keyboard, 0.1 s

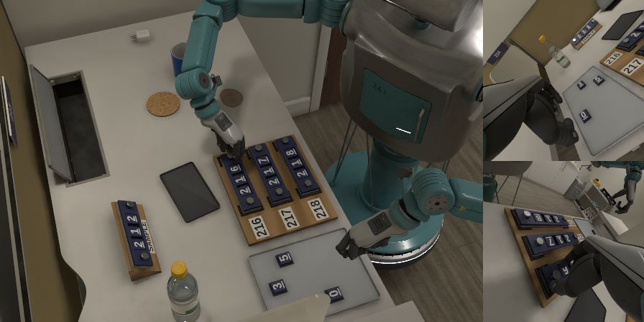R -27 1173 944, 0 100 0, 75 0 -66, 18, tips 16 24 124, 16 70 125, 6 43 74. L 255 1070 592, 0 100 0, 95 0 33, 22, tips 16 -21 107, 16 -73 108, 7 -44 74. Base. Camera 1228, 0 79 62, 100 0 0

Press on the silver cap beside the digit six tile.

R> r6
